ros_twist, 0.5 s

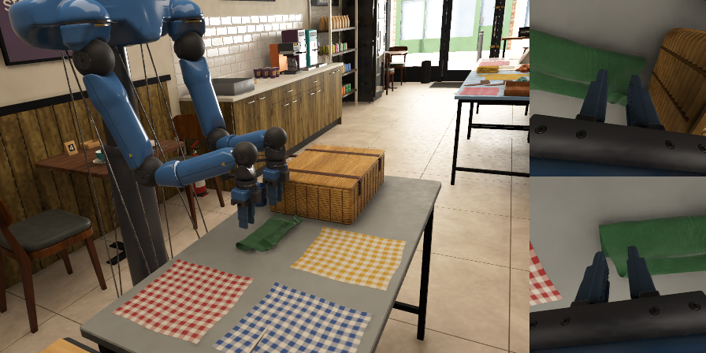R 467 -86 888, -8 0 -100, 1 100 0, 26. L 472 96 889, -8 1 -100, 0 100 0, 26. Base. Camera 1115 -1030 1451, -49 80 -34, 87 49 -7

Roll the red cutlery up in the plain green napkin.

right_twist: {linear: {x: -0.091, y: -0.024, z: 0.017}, angular: {x: 0.00, y: -0.43, z: 0.00}}
right_gripper: {position: 0.026}
left_twist: {linear: {x: -0.090, y: -0.005, z: 0.016}, angular: {x: 0.00, y: -0.44, z: 0.00}}
left_gripper: {position: 0.026}
cmd_vel: {linear: {x: 0.000, y: 0.000}, angular: {z: 0.000}}
